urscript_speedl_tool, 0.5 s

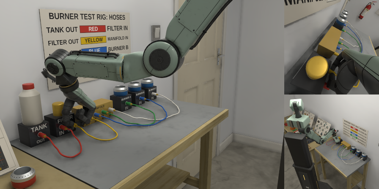R -258 357 907, -27 96 -11, 67 27 69, 0, tips 21 42 128, 25 68 131, 8 54 76, -13 52 67. Base. Camera 383, -1 25 97, 100 2 0

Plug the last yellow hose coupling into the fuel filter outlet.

speedl(in_tool([0.017, -0.001, 0.002, 0.01, -0.01, 0.02]), a=5)
rq_move(254)
set_thumb([-0.003, 0.001, -0.001])
set_index([0.000, 0.000, 0.000])
set_middle([0.000, 0.000, 0.000])
set_ring([0.000, 0.000, 0.000])
set_base([0.000, 0.000, 0.000])
